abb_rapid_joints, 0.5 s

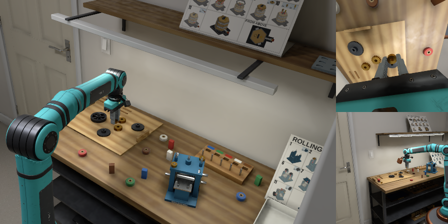R joints -22 0 99 0 80 -79, 619 223 141, 0 1 -100, -98 -18 0, 24. Base. Camera -253 -735 1014, 68 51 -53, 64 -77 9
MoveAbsJ [-21.7,0.4,99.2,0.3,79.9,-78.6], vmax, fine, tool0;
g_MoveTo 24.0;
Set_base [0.0,0.0,0.0];

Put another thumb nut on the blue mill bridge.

MoveAbsJ [-6.2,-2.4,97.5,-0.2,84.9,-114.1], vmax, fine, tool0;
g_MoveTo 0.0;
Set_base [-0.1,-0.1,0.0];
